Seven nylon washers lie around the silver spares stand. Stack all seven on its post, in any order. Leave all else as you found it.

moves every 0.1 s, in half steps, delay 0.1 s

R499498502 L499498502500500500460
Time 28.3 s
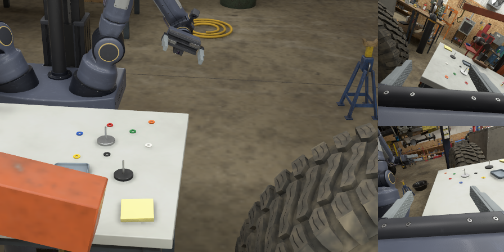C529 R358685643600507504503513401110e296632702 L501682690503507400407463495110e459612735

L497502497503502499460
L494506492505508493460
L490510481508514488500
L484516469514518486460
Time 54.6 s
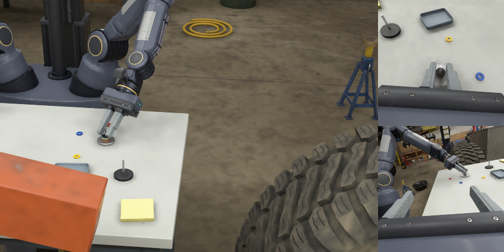C529 R358685643600507504503513401110e296632702 L447711612461561431413500550022e485628714

hold
hold
hold
L501490503
L501472503
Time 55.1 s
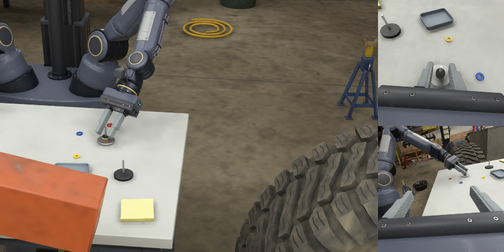C529 R358685643600507504503513401110e296632702 L447710612461561431413500550029e485628714

L489450507e475474523
L471434517e460464535
L449450529
L429484538
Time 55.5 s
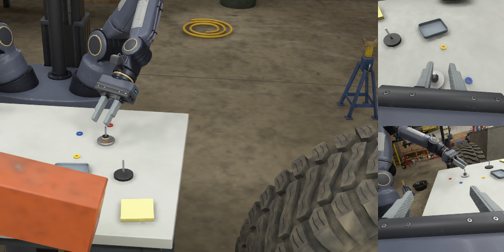C529 R358685643600507504503513401110e296632702 L441699615461561431413500550029e477621721

L430524536
L445552529503500499500
L465560521
L478556513
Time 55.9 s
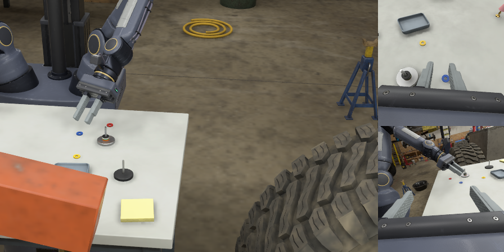C529 R358685643600507504503513401110e296632702 L428708621461562432413500550029e479623717

L490544509
L496530505
L499516504
hold
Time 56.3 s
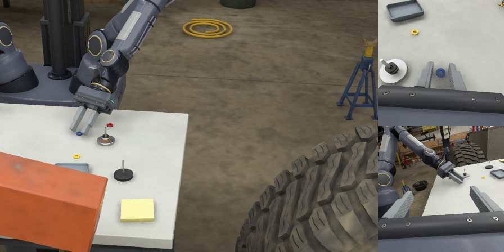C529 R358685643600507504503513401110e296632702 L427715622461562432413500550029e486630712

hold
L499500502500500500487
hold
hold
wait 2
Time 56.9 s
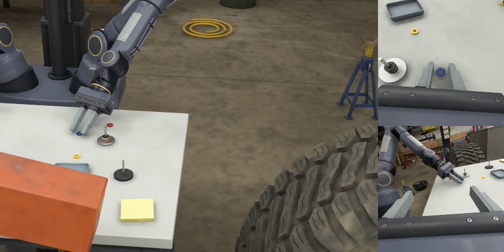C529 R358685643600507504503513401110e296632702 L427715622461562432413500549018e486630712

hold
L499498502
L502482501
L510464497
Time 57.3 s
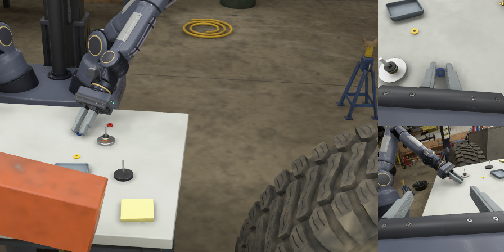C529 R358685643600507504503513401110e296632702 L427714622461562432413500550018e485629713

L528446487
L547438476
L559446472
L563462472
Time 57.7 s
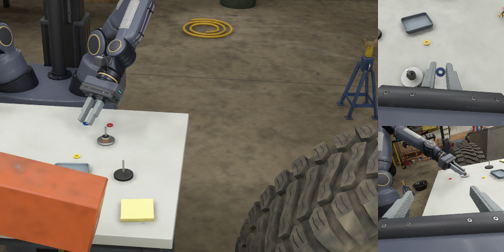C529 R358685643600507504503513401110e296632702 L436702618461562432413500550018e476621720

L558480474
L546496478
L531506485
L515510493
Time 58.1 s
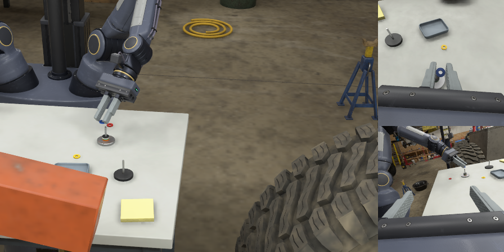C529 R358685643600507504503513401110e296632702 L446701613461562432413500550018e477622718

L504508499
L502502501
hold
hold
L499500502
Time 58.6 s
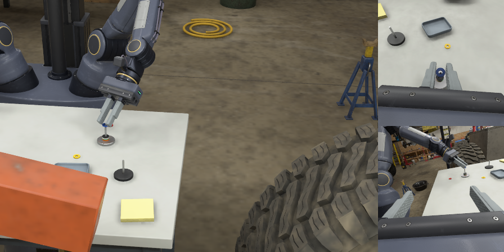C529 R358685643600507504503513401110e296632702 L447702612461562432413500550018e478623718

L497504501
L499506502
L499506502
L499510502
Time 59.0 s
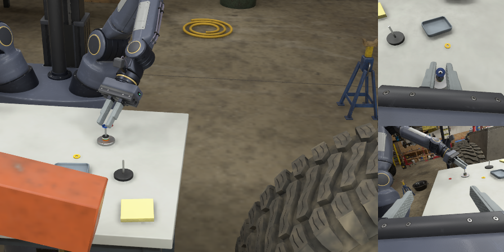C529 R358685643600507504503513401110e296632702 L447703612461562432413500549018e479623717

L499514502
L501520503
L501524503e525520490
L499522502e525518490
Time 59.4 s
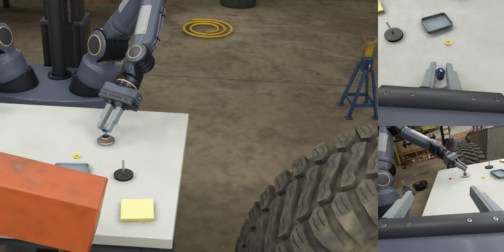C529 R358685643600507504503513401110e296632702 L447708612461562432413500550018e482626715

L499516502e516512491
L499506502e506506496
Le501502498
L499498502
